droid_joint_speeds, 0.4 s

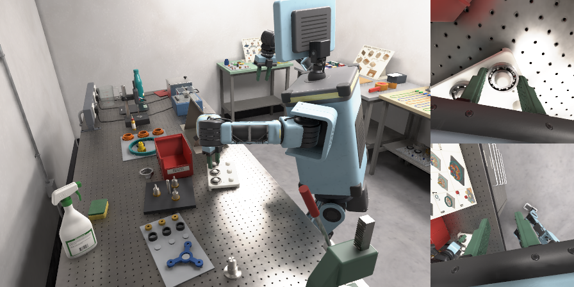R joints 131 54 -78 118 -69 108 112, 367 -250 365, 19 -1 -98, -69 -72 -12, 41. L joints 107 31 -110 98 -90 71 -122, 469 144 38, 1 -1 -100, -15 -99 1, 50. Torso joints 493. Base. Camera -186 1297 833, 43 -78 -46, -89 -46 -5

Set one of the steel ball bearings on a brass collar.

[0.00, 0.00, 0.00, 0.00, 0.00, 0.00, 0.00, 0.62, 0.13, 0.06, 0.05, 0.07, 0.11, 0.10, -0.01, 0.64, 0.001, 0.000, 0.000, 0.000]
